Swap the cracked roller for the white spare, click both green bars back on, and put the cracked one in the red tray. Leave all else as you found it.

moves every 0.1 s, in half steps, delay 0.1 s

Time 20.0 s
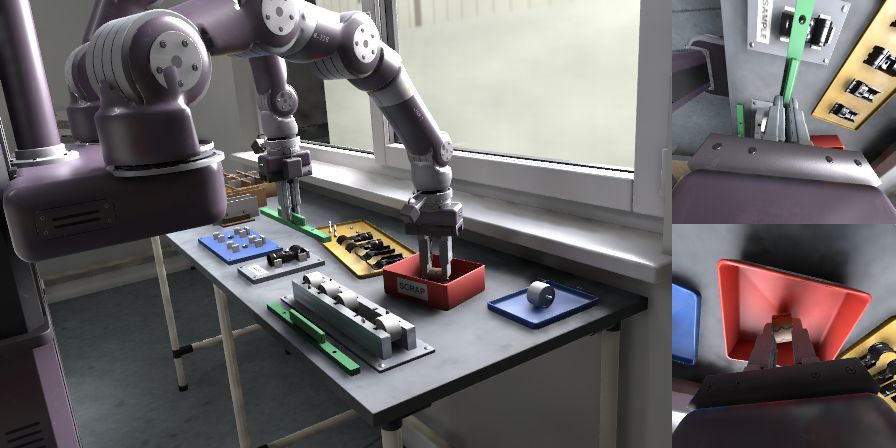C516 R543600506500600500410500543025e506495470 L474574537500600500587500548007e458450527

hold
hold
hold
R499496498
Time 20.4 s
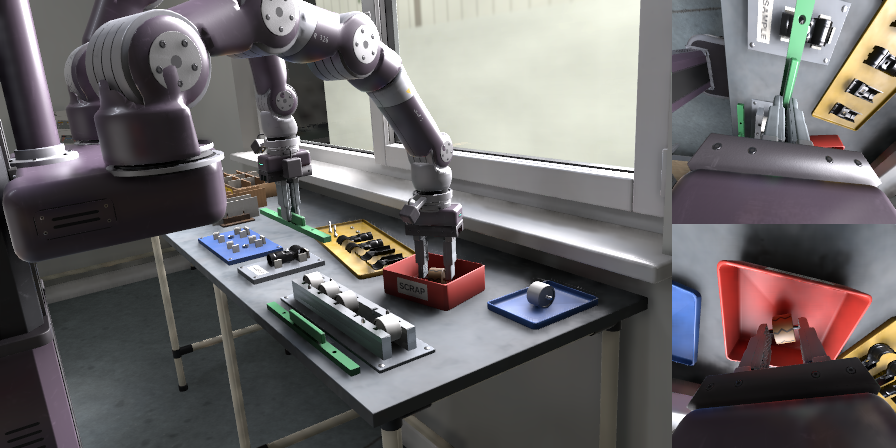C516 R543600506500600500410500543040e506496470 L474574537500600500587500548007e458450527

R496490497
R495480496
R498458497503508498500
R504434495504516495500
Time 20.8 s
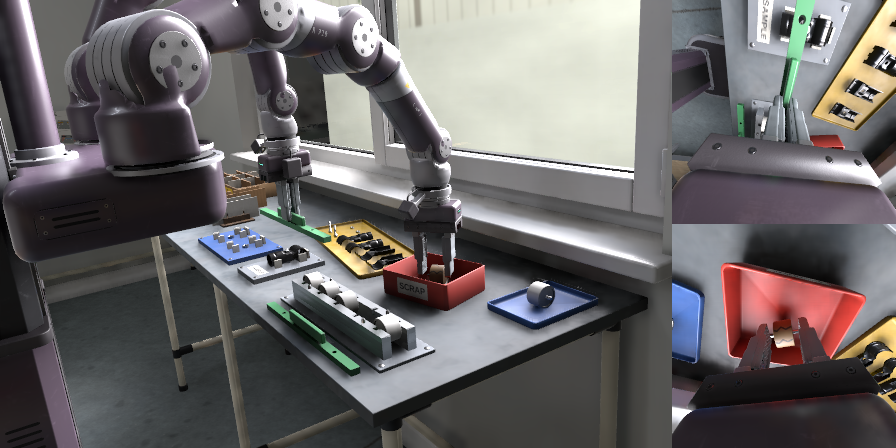C516 R542597506500600500410500544040e506493470 L474574537500600500587500548007e458450527

R531440474508524493500
R562462447510534490500
R580482430512538489500
R586492427512538489500
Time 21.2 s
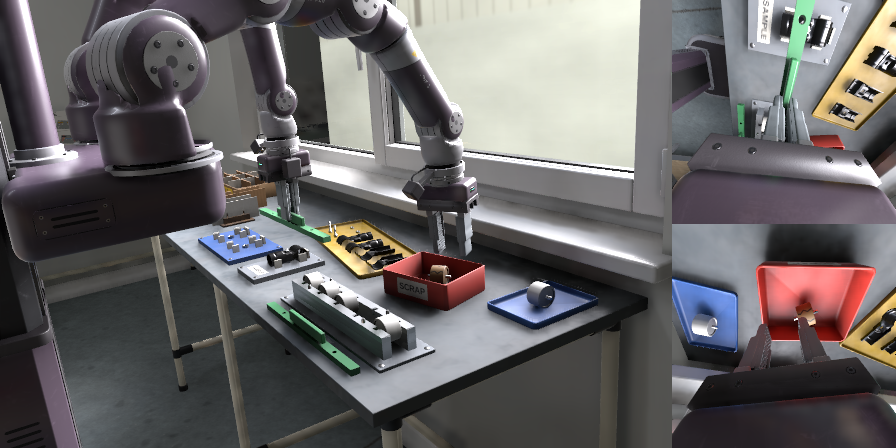C516 R552586498508600506422502562040e508481464 L474574537500600500587500548007e458450527

R587494426510538490500
R586494427510538490500
R576502435510534490500
R564514446508528489500
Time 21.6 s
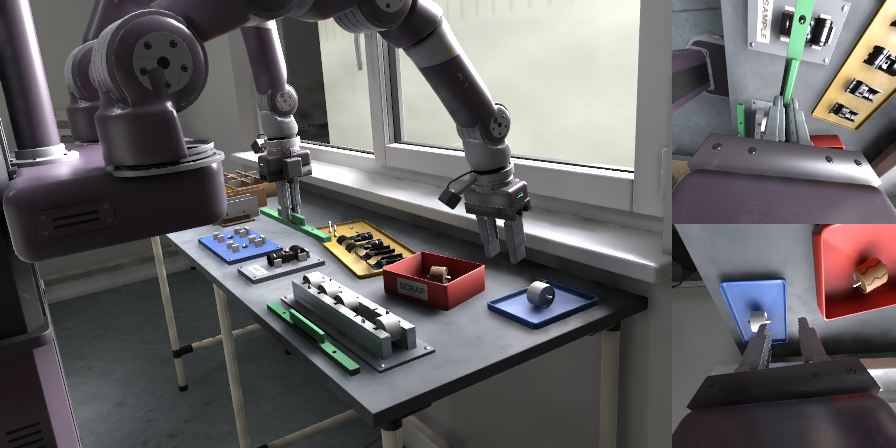C516 R571586482517598512443500582040e516481453 L474574537500600500587500548007e458450527

R541522466505518493500
R517522486
R505514497
R500504500499500498500
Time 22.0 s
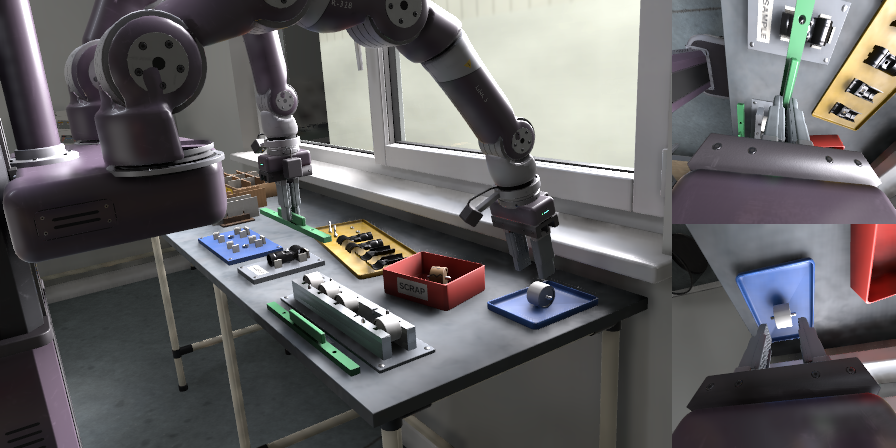C516 R579591476522597513453499588040e520486447 L474574537500600500587500549007e458450527

hold
hold
hold
hold
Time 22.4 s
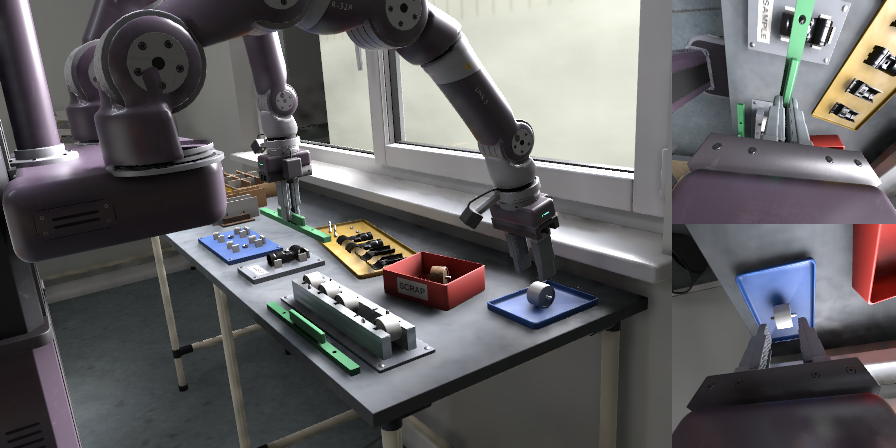C516 R579591476523597512453500588040e520487448 L474574537500600500587500548007e458450527

hold
hold
hold
hold
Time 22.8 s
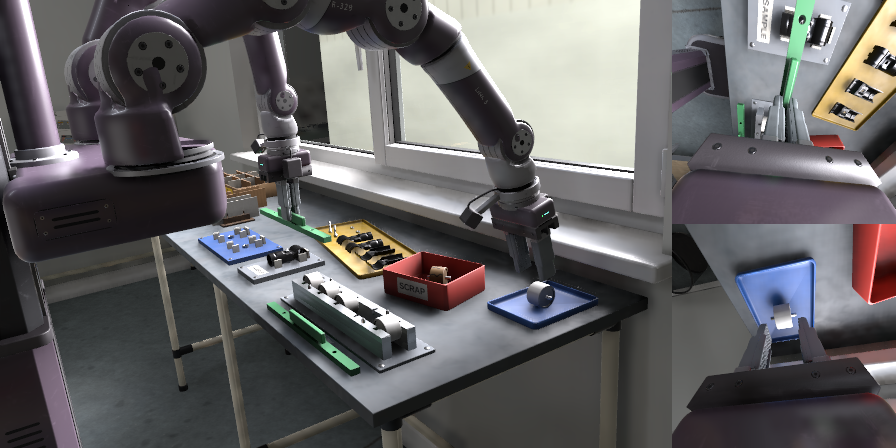C516 R579591476523597512453500588040e520487448 L474574537500600500587500548007e458450527

hold
hold
hold
hold
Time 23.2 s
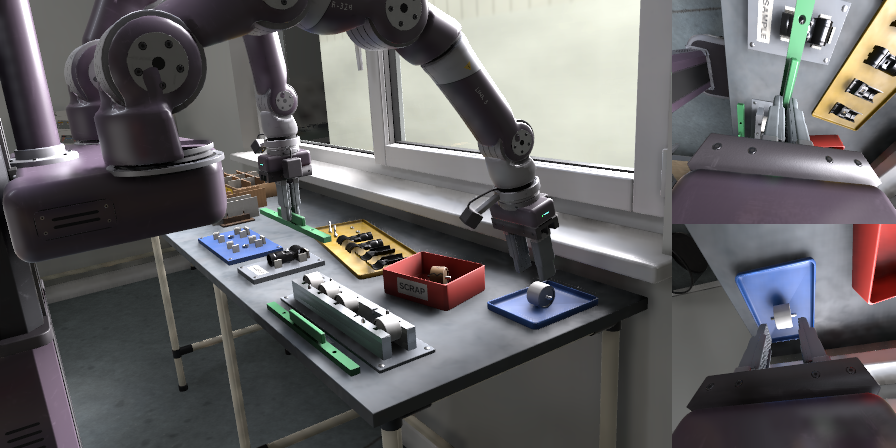C516 R579591476523597512453500588040e520487448 L474574537500600500587500548007e458450527

hold
hold
hold
hold
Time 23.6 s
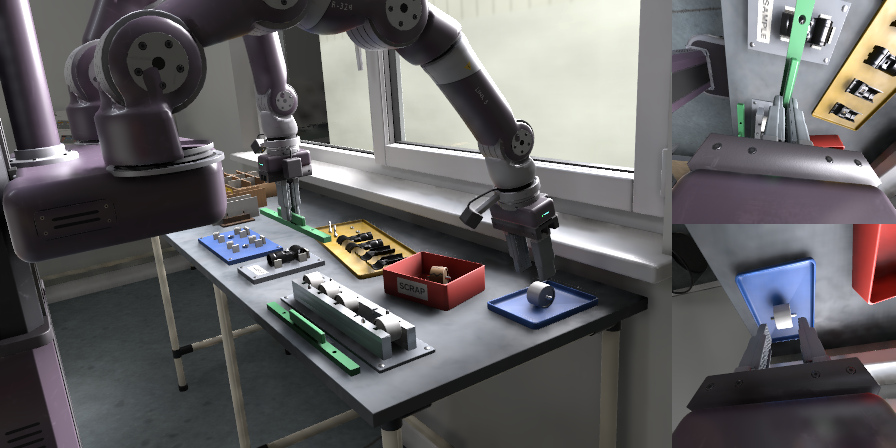C516 R579591476523597512453500588040e520487448 L474574537500600500587500548007e458450527

hold
R497500499
R500506500
R503514501
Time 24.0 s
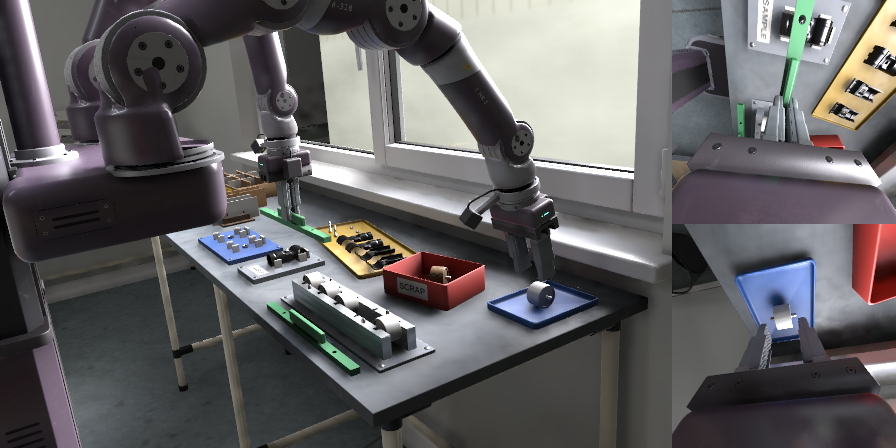C516 R579591476523597512453500588040e520487448 L474574537500600500587500548007e458450527

R505526502
R508532502
R507528501
R503518501
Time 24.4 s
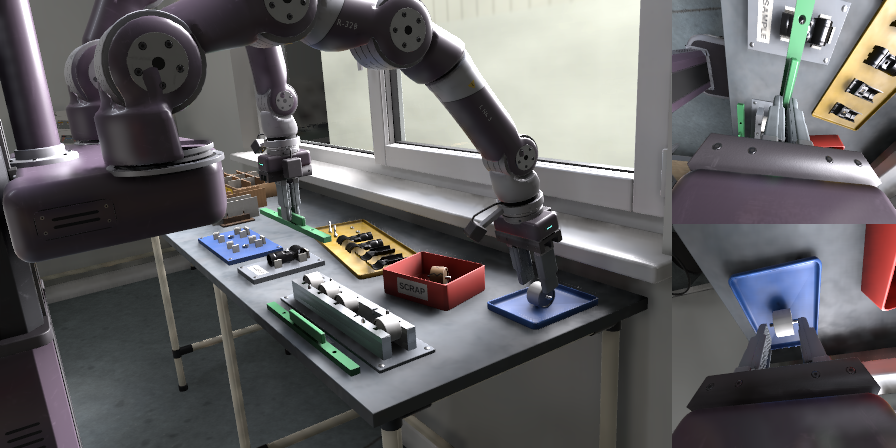C516 R580597477522597512453500588040e521493448 L474574537500600500587500548007e458450527

R501506502
hold
hold
R497498499500500500474
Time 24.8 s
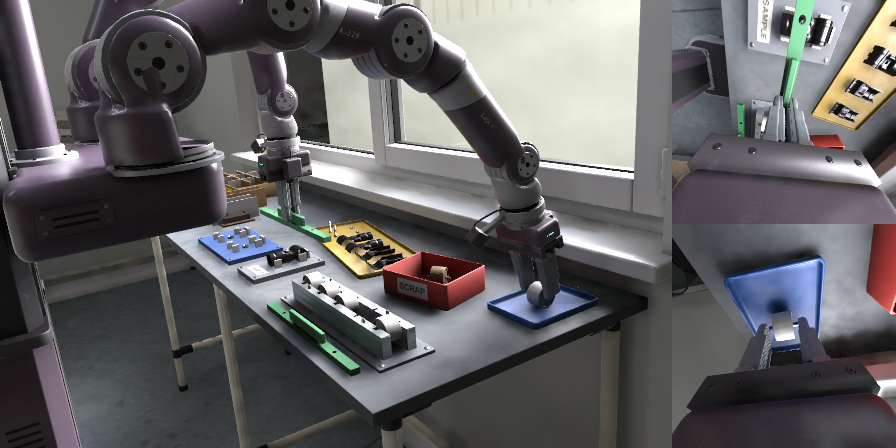C516 R581599477523597512453500588040e522496448 L474574537500600500587500548007e458450527

hold
R499498498
hold
hold
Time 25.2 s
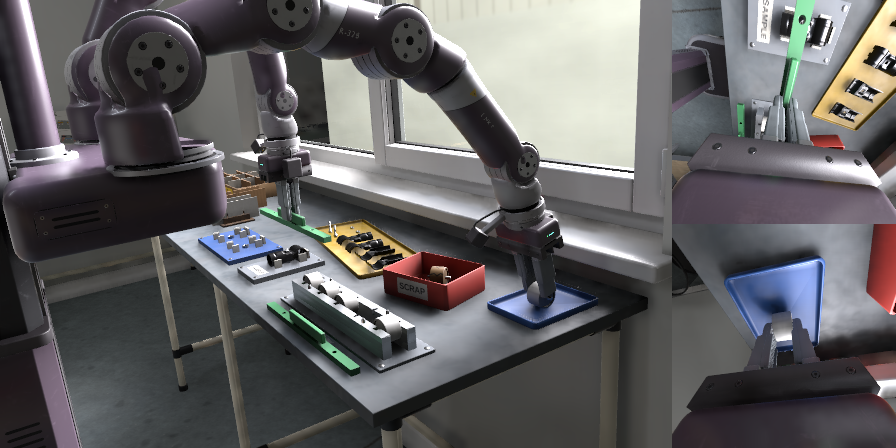C516 R581599477523597512453500588025e522496448 L474574537500600500587500548007e458450527

hold
hold
hold
hold
R497484499
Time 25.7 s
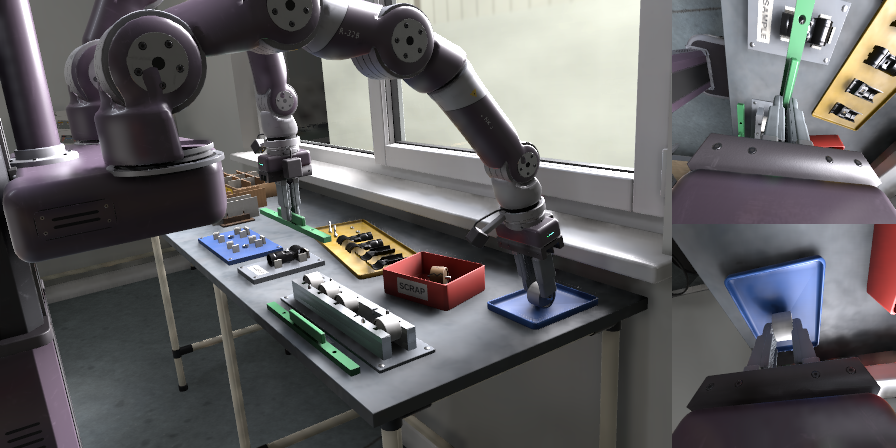C516 R581599477523597512453500588025e522496448 L474574537500600500587500548007e458450527

R497464499500496500500
R497436499496476500500
R487418498492456502500
R456426495490444503500
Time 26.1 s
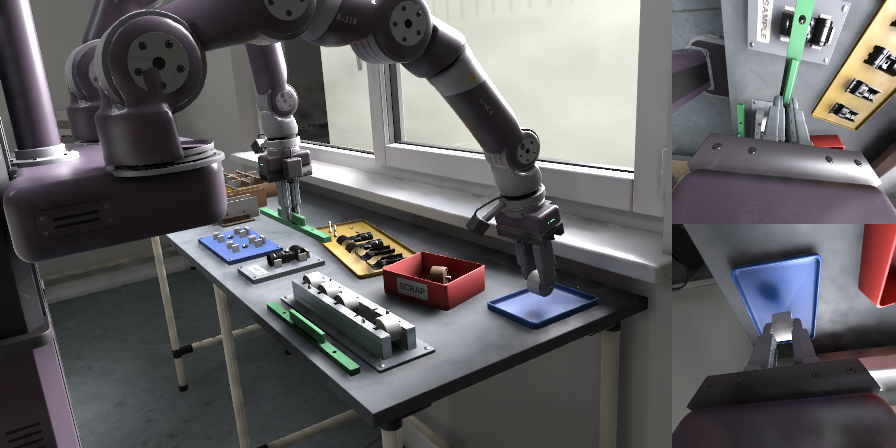C516 R581592477522597513446501584025e521489448 L474574537500600500587500548007e458450527

R422448488489438504500
R395474485487436505500
R378492483487436505500
R371500482488436507500
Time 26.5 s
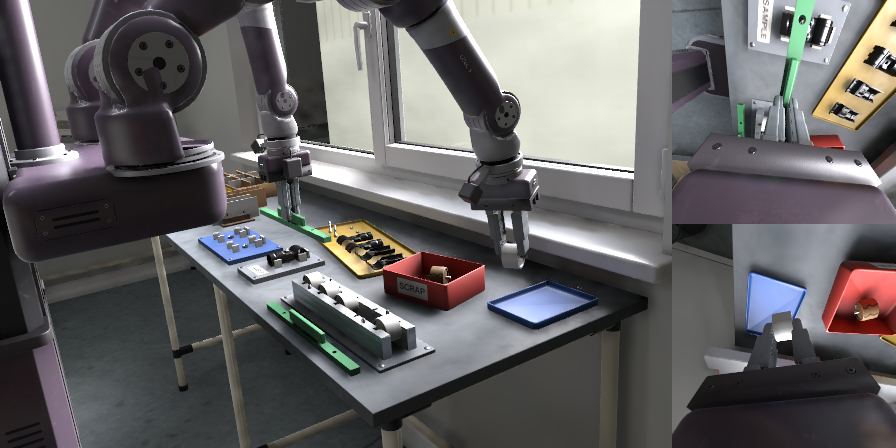C516 R569580475516598513418505557025e516472447 L474574537500600500587500548007e458450527

R371502482488436507500
R372502480489436504500
R372500480489436504500
R372500480488436507500
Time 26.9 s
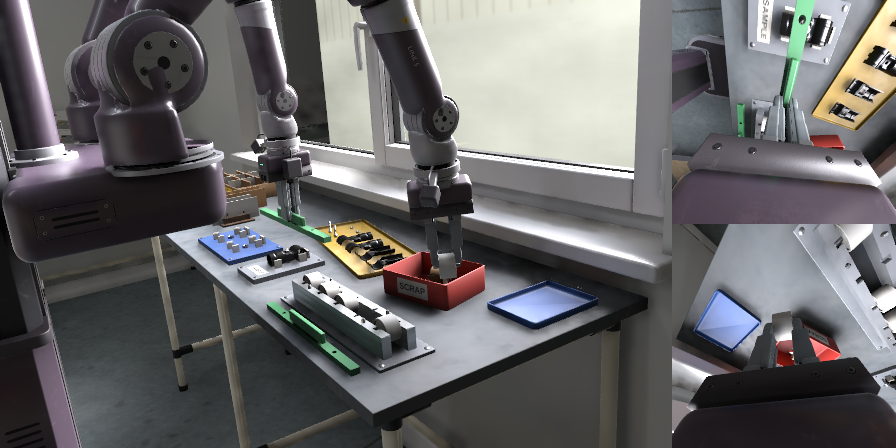C516 R538581472507599509400506505025e506463449 L474574537500600500587500548007e458450527

R376504479488438507500
R396518482490448503500
R422534486493460504500
R457538492497478502500
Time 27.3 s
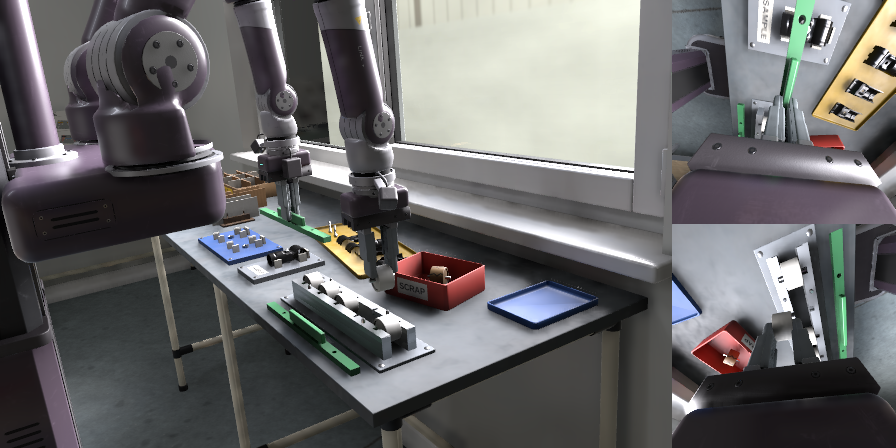C516 R513583468502600502408502462025e496459453 L474574537500600500587500548007e458450527

R486532496498492501500
R496516497
R499504498
hold
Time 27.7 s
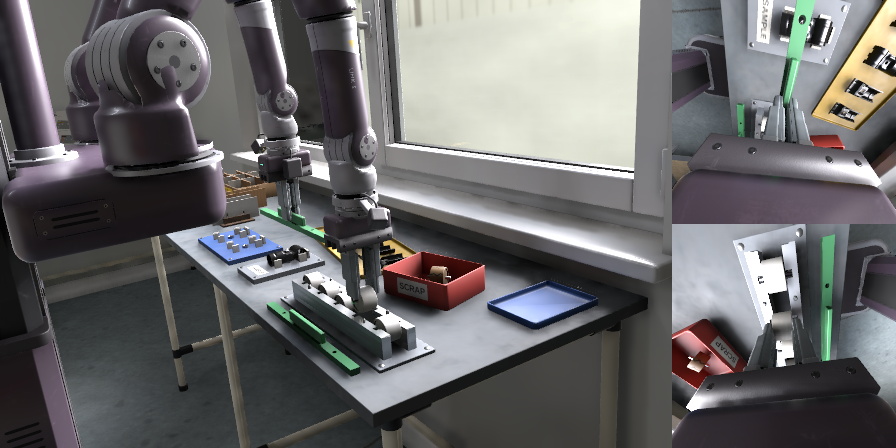C516 R508590467500600500412500452025e496465456 L474574537500600500587500548007e458450527

hold
hold
R499502498
R497506499
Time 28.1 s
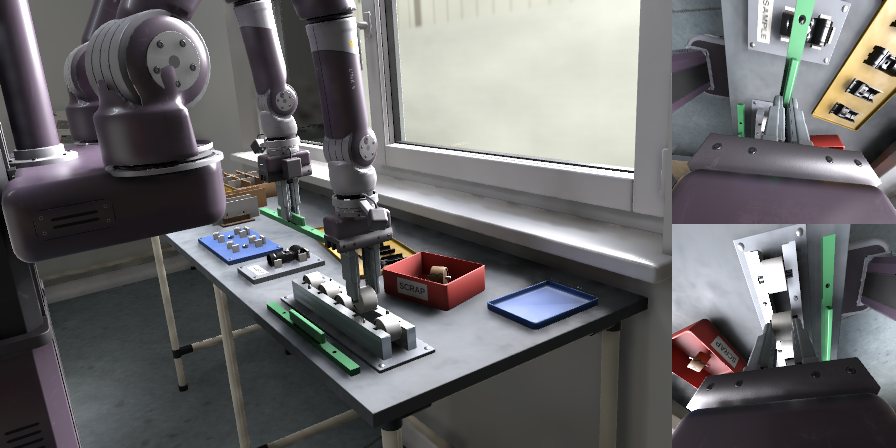C516 R508590467500600500412500452025e496465456 L474574537500600500587500548007e458450527

R497508499
R499510498
R499510498
R500508500
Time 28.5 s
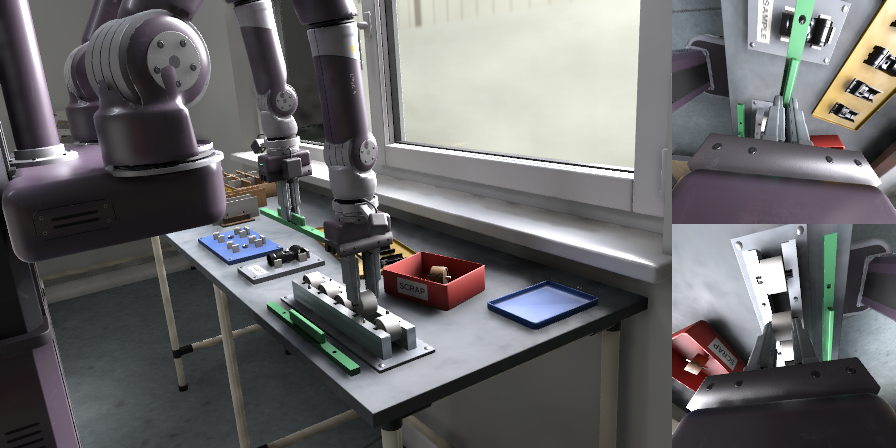C516 R507592467500600500412500452025e496467457 L474574537500600500587500548007e458450527

R500508500
R499508498
R499508498
R499508498
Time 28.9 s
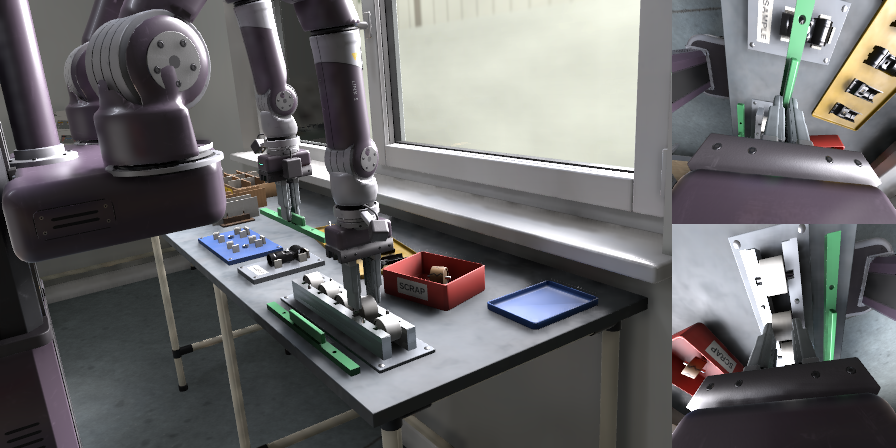C516 R508594467500600500412500452025e497469458 L474574537500600500587500548007e458450527

R497508499
R497508499
R499508498
R499508498
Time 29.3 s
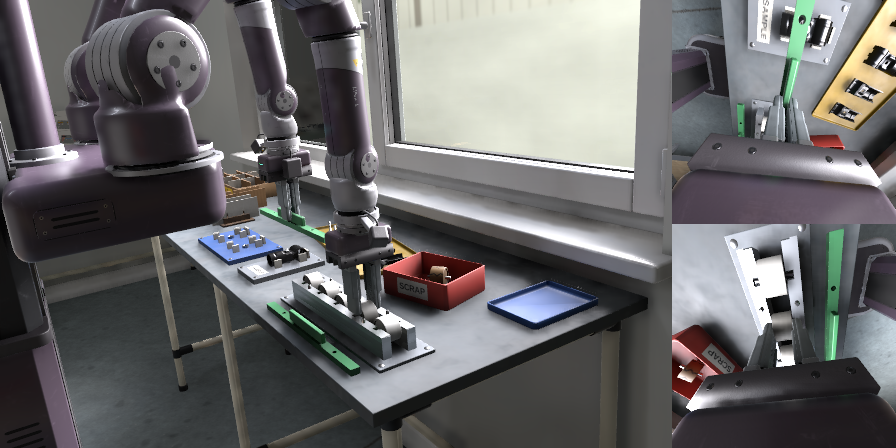C516 R507596467500600500412500452025e497471458 L474574537500600500587500548007e458450527

R499498498
hold
hold
hold
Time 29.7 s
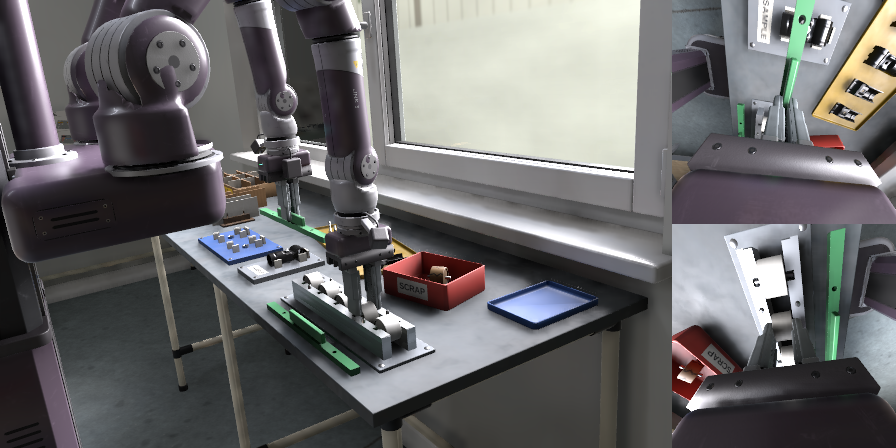C516 R508597467500600500412500452025e497471458 L474574537500600500587500548007e458450527

hold
hold
R499498498500500500511
hold
hold
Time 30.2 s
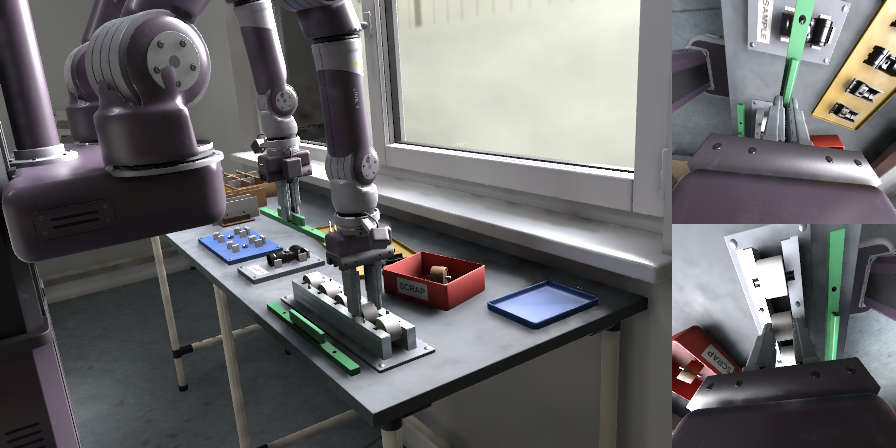C516 R508597467500600500412500452036e497471458 L474574537500600500587500548007e458450527

hold
hold
R497488499
R497474499
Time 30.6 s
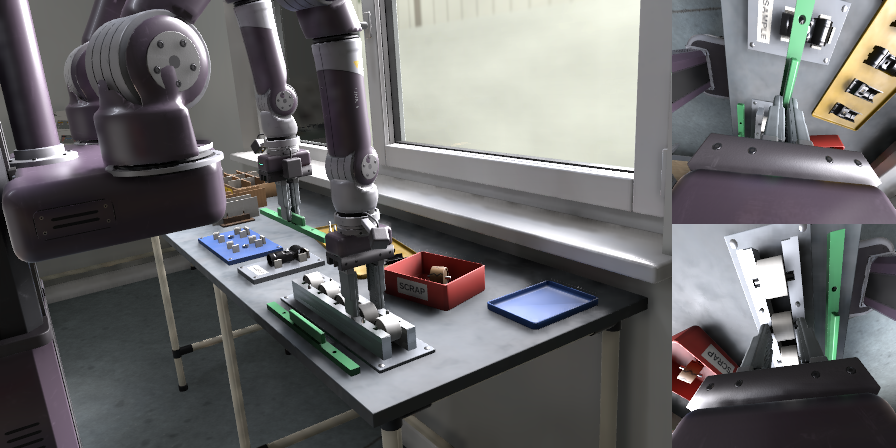C516 R508596467500600500412500452036e497471458 L474574537500600500587500548007e458450527

R481460503
R460452506
R432464510
R409488514e433488515 Le501500502
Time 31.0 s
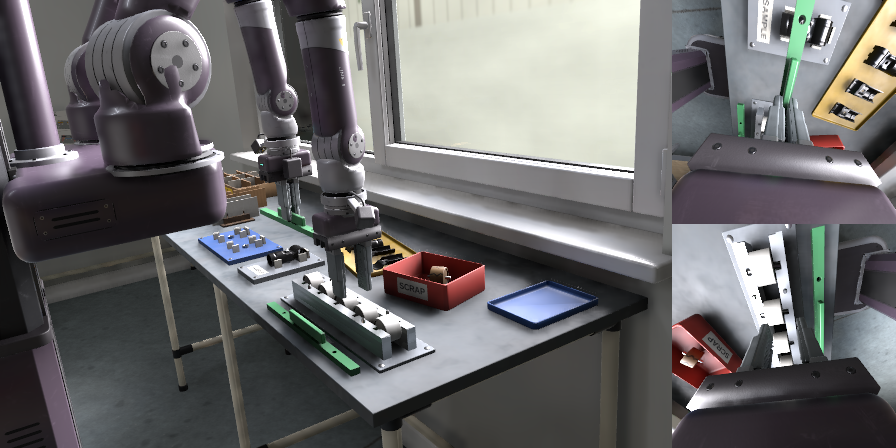C516 R501588469500600500412500453036e493463458 L474574537500600500587500549007e458450527

R409510514
R423526510500500500500
R455532505
R484530500
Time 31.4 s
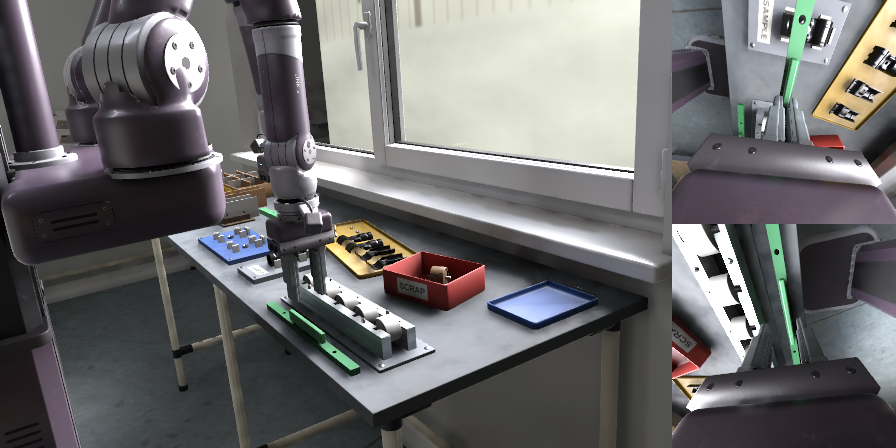C516 R485590472500600500412500452036e480464464 L474574537500600500587500549007e459450527

R497518499
R499506498
Re491502484
hold
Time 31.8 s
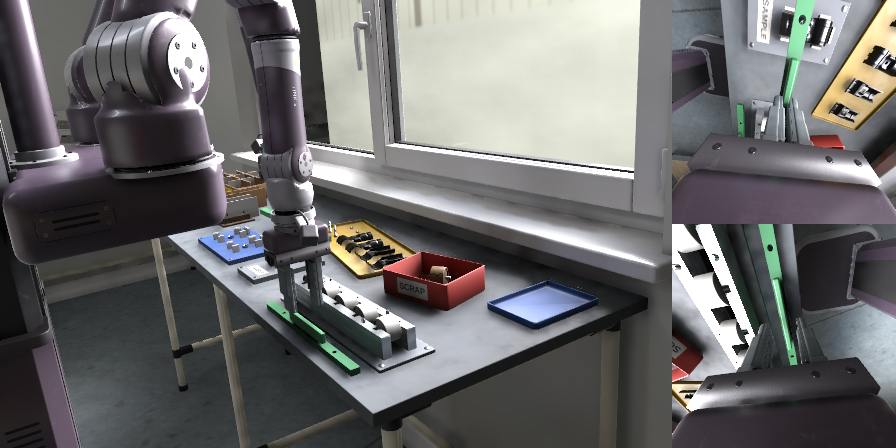C516 R483595472500600500412500453036e479468466 L474574537500600500587500548007e459450528

hold
R500508500e496510493 Le501500502
R500518500
R499530498
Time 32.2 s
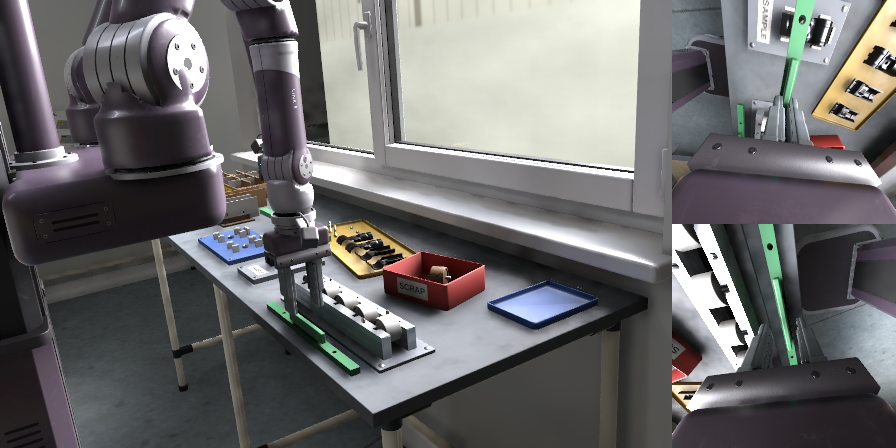C516 R483595472500600500412500452036e478469464 L474574537500600500587500548007e459450528

R499538498
R499532498
R499520498
R499510498
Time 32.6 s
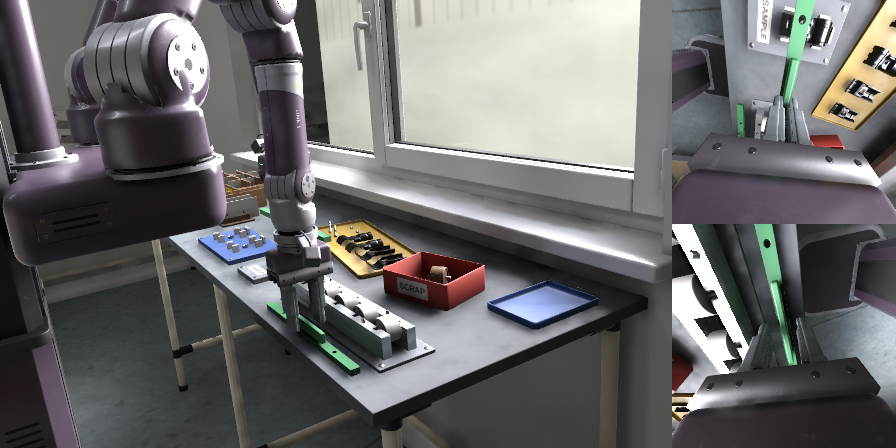C516 R483603472500600500412500453036e479476466 L474574537500600500587500548007e459450528

hold
hold
R499498498500500500464
Re490502478
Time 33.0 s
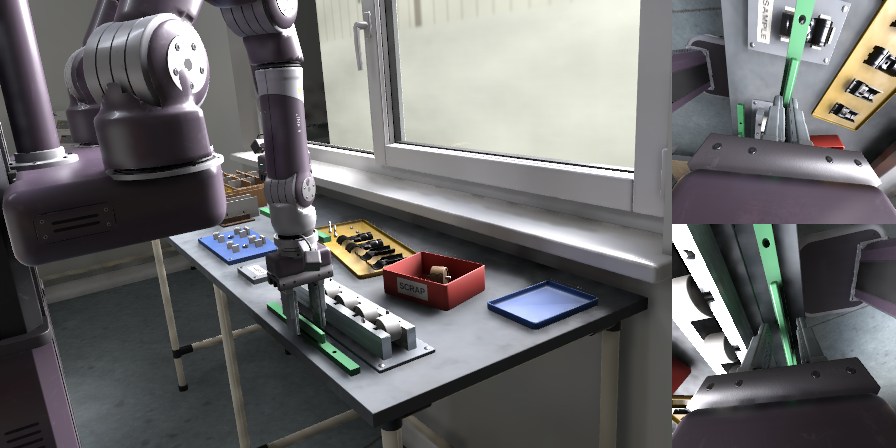C516 R483604472500600500412500452036e479478466 L474574537500600500587500548007e459450528

Re490502478
R499498498
hold
hold
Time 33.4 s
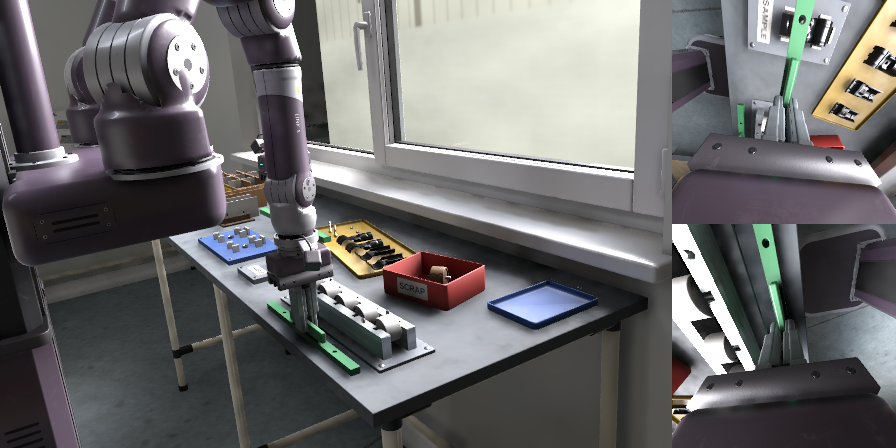C516 R483604472500600500412500452007e479478465 L474574537500600500587500549007e459450528

hold
hold
hold
hold
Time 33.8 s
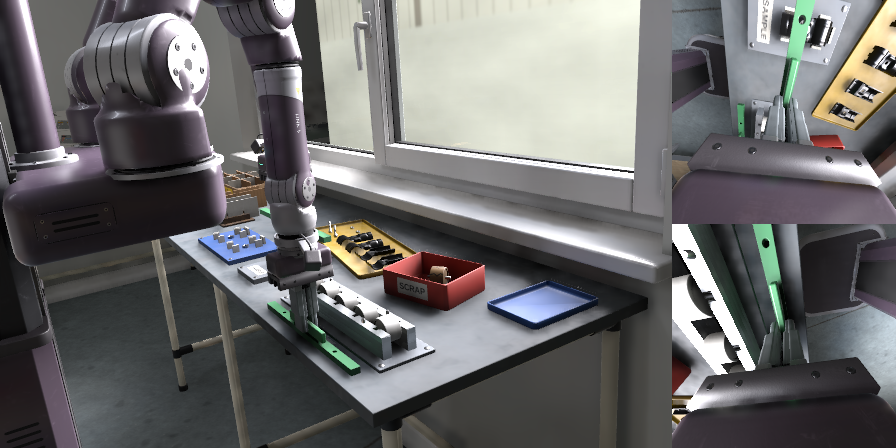C516 R483604472500600500412500452007e478478465 L474574537500600500587500548007e459450528

hold
hold
hold
hold
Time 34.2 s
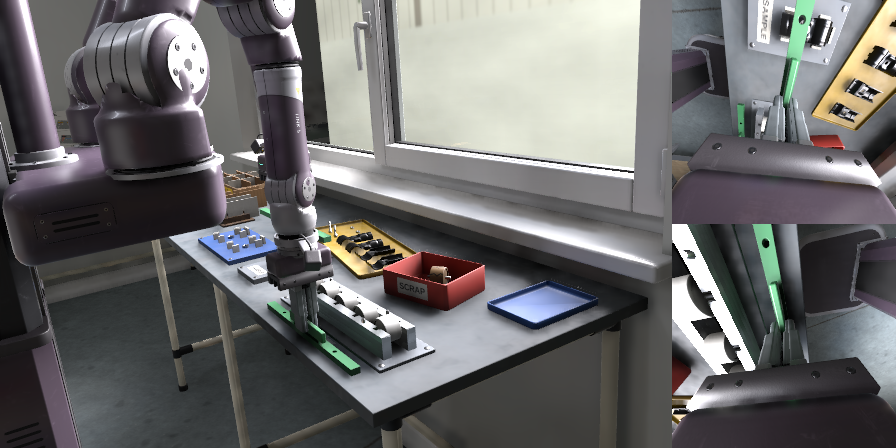C516 R483604472500600500412500452007e478478465 L474574537500600500587500548007e459450528

hold
R499488498
R499474498
R499454498
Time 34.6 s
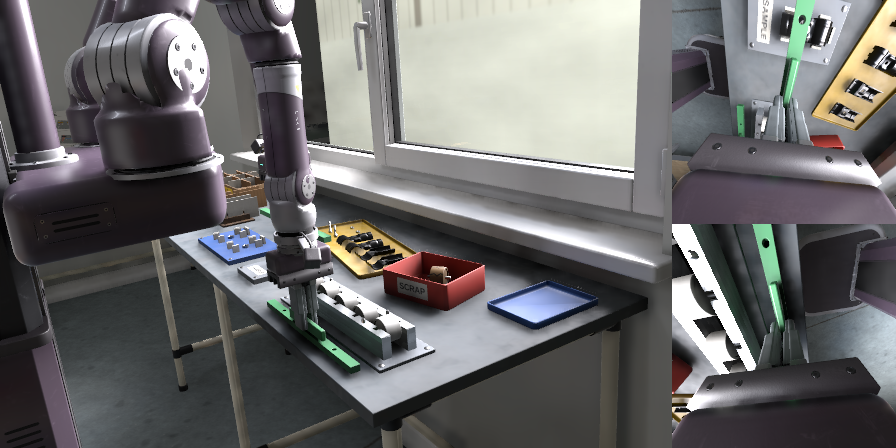C516 R483603472500600500412500452007e478477464 L474574537500600500587500548007e459450528

R503436501e502438499 Le498500501
R516426507
R529432516
R545464523
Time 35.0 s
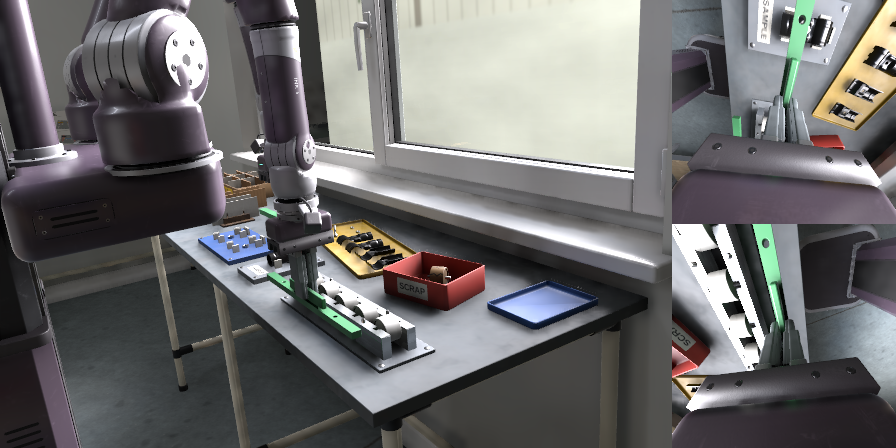C516 R485588474500600500412500452007e479464463 L474574537500600500587500548007e459450528

R552496528
R536514519
R516518507
R503510501
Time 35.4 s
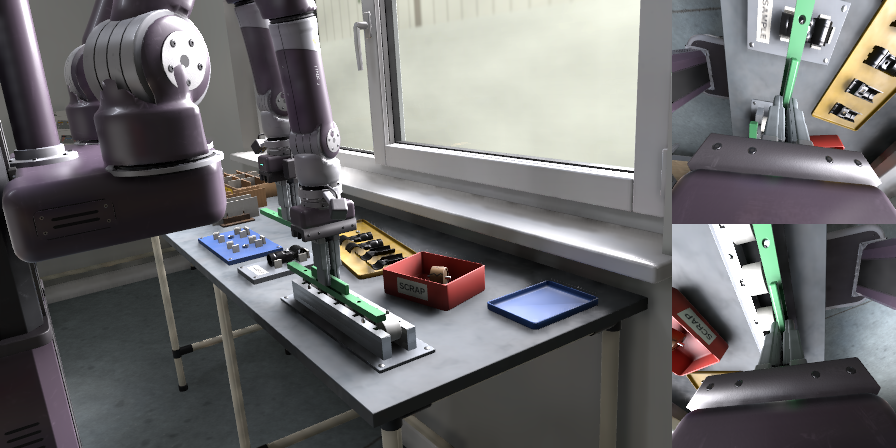C516 R494588478500600499412499452007e483463462 L474575537500600500587500549007e459450528

R496502497502500499500
hold
hold
hold
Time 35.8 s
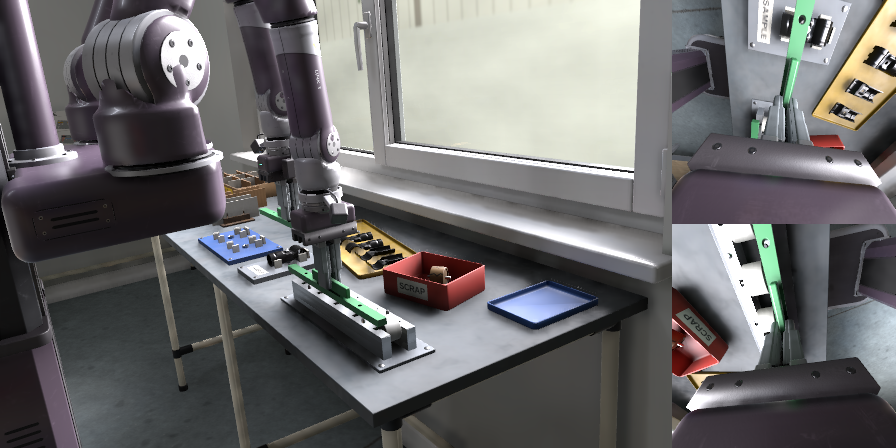C516 R494589478500600500412500452007e484465463 L474574537500600500587500548007e459450527

hold
hold
R499498498
hold
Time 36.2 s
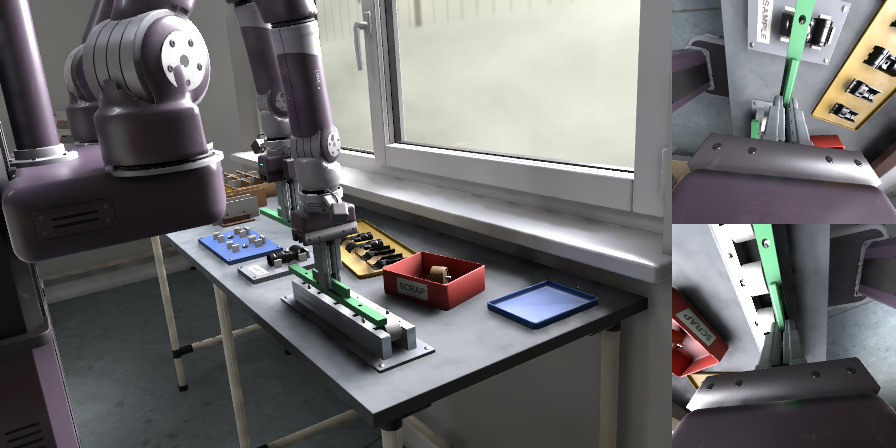C516 R494589478500600500412500453007e484465463 L474574537500600500587500548007e459450528

hold
R502504499
R502510499
R502510499
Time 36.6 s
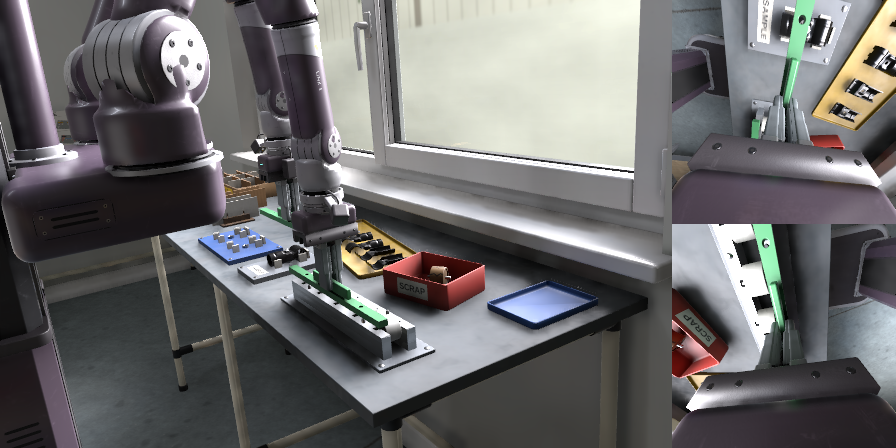C516 R495590478500600500412500452007e484465463 L474574537500600500587500549007e459450528

R503506501
R500508500
R499510498
R499514498
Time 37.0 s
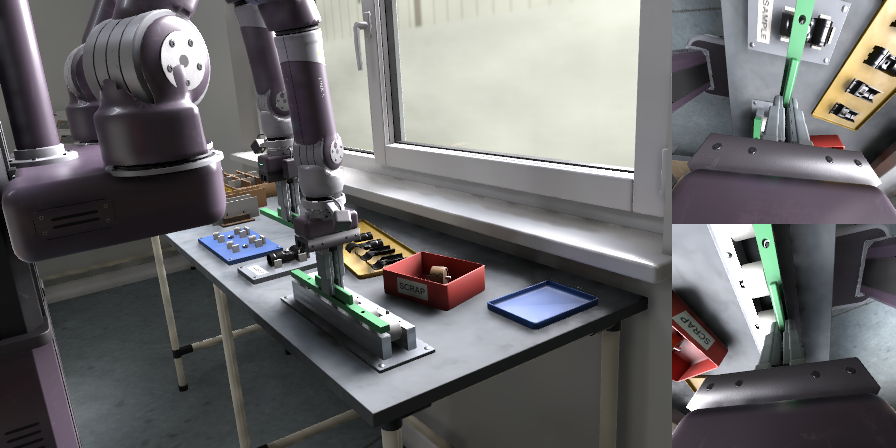C516 R495592478500600500412500453007e485467464 L474574537500600500587500548007e459450528

R499516498
R499516498
R499522498
R499524498
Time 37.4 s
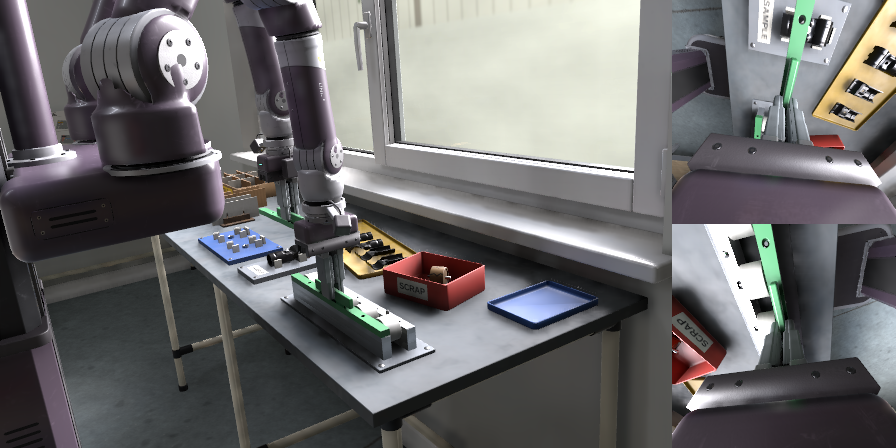C516 R495594479500600500412500453007e485469464 L474574537500600500587500548007e459450528

hold
hold
hold
hold
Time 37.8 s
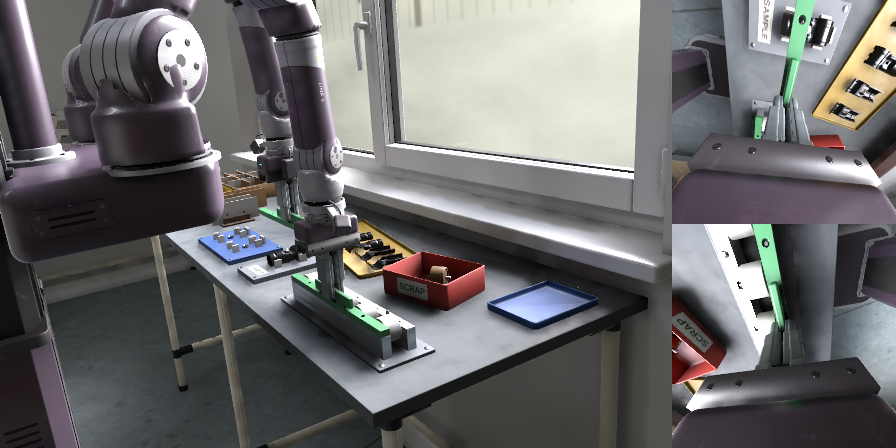C516 R495594479500600500412500453007e485469464 L474574537500600500587500548007e459450528

hold
hold
R499516498
R499508498
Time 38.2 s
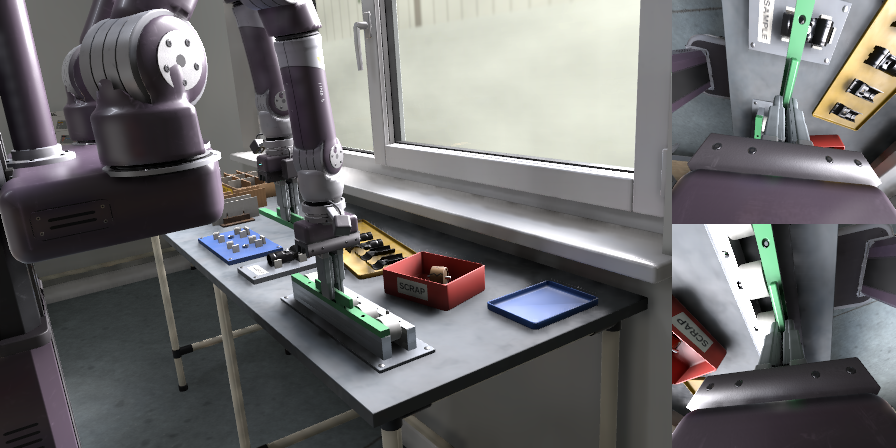C516 R495594479500600500412501453007e485469464 L474574537500600500587500548007e459450528

R499502498
R499498498
R499496498
hold
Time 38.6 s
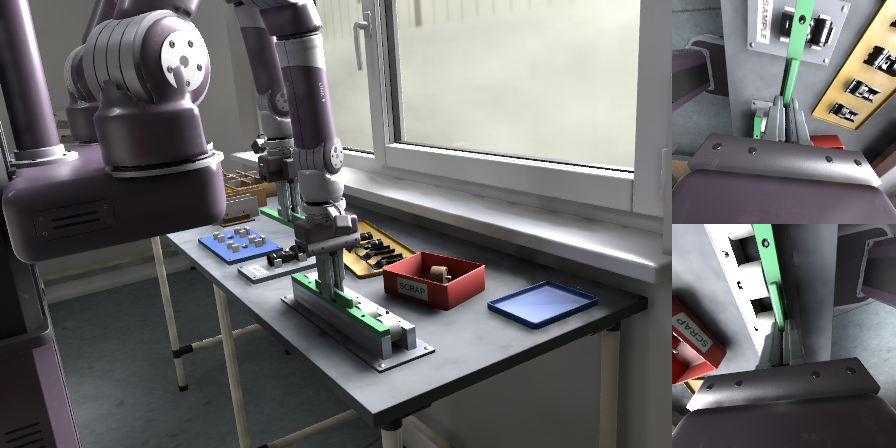C516 R495594479500600500412500453007e485469464 L474574537500600500587500549007e459450528

hold
hold
hold
hold
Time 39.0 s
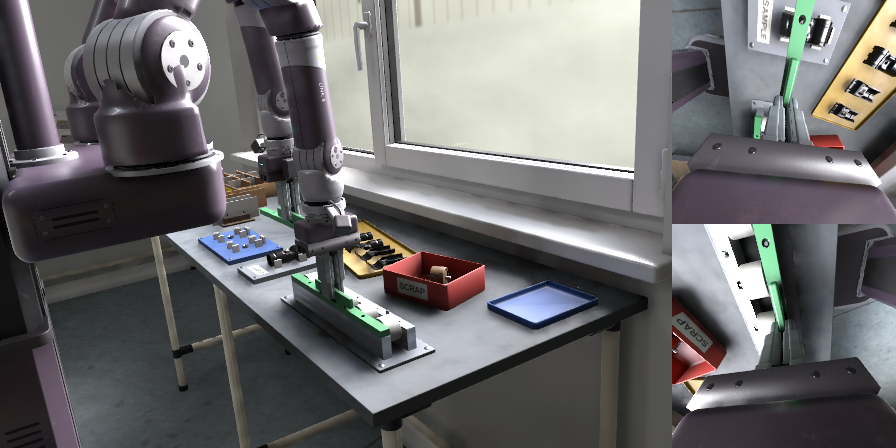C516 R495594479500600500412500453007e485469464 L474574537500600500587500548007e458450527

hold
hold
R499498498500500500529
R499496498
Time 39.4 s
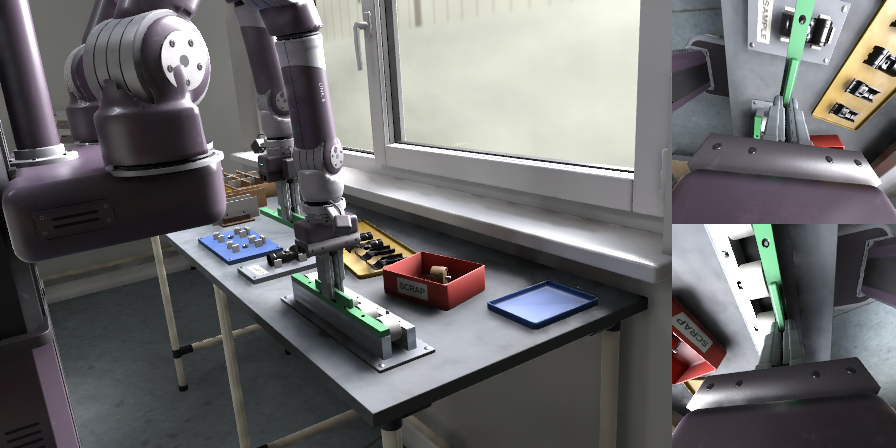C516 R495594479500600500412500453007e485469464 L474574537500600500587500548007e458450527

R499484498
R500470496 L501498497
R506448483 L505500488
R517434465 L511500474
